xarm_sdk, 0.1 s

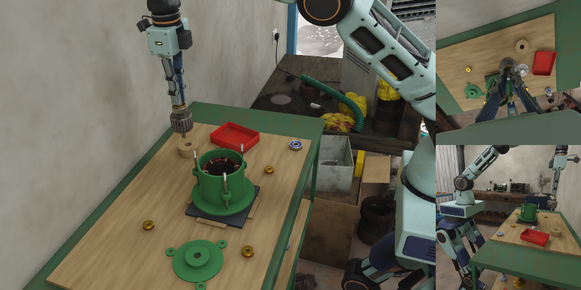R 642 0 253, 0 0 -100, 0 -100 0, 11. Base. Camera 203 735 683, 35 -75 -57, -92 -37 -7
arm.set_servo_cartesian([641.5, 0.3, 253.5, 179.8, 0.2, 0.0])
arm.set_gripper_position(69)
base.move(0.0, 0.0, 0.0)

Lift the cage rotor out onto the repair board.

arm.set_servo_cartesian([665.6, -14.8, 218.5, 180.0, -0.1, 0.0])
arm.set_gripper_position(1)
base.move(0.0, 0.2, 0.0)
